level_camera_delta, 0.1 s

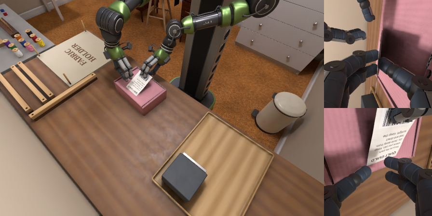R -157 567 525, 31 85 -43, 64 -52 -56, 18, tips 0 -18 145, 12 17 147, -12 17 146. L -73 575 548, -66 36 -66, 25 93 26, 0, tips 0 7 145, 12 -6 146, -12 -5 146. Base. Camera 690, 1 84 54, 100 -1 0

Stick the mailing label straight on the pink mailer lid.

R541514467500500500501t500499501i500500500m500500501 L502506503504500496500t500491496i500506497m500506497 B500500500
